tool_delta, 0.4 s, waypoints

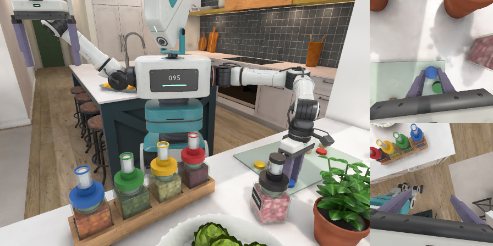R -401 91 696, 0 100 0, -99 0 -10, 128. L 354 478 618, 0 100 0, -83 0 -56, 41. Base. Camera 500, 0 39 92, 100 0 0

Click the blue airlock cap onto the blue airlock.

L498505443500500492490 B500500500
